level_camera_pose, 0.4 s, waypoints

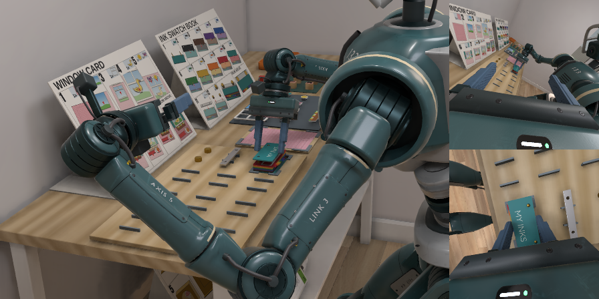R 80 596 1481, -16 91 -39, -93 0 37, 48. L -131 340 1027, 31 7 95, 90 -33 -27, 110. Base. Camera 652, -2 37 93, 100 5 0
R520649620484591461407500537048 L467585507531507595590467473110 B500500500

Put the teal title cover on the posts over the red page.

R520651620484591461407500537061
